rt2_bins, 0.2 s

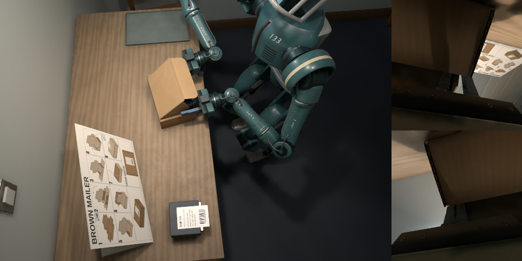R 490 -111 959, 100 -2 -5, 2 100 -1, 2. L 501 104 961, 100 -5 -3, 5 100 1, 25. Base. Camera 647 688 2083, -13 -39 -91, -94 33 0

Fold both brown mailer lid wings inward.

0 128 128 128 128 128 128 250 127 128 128 128 128 128 196 128 128 128
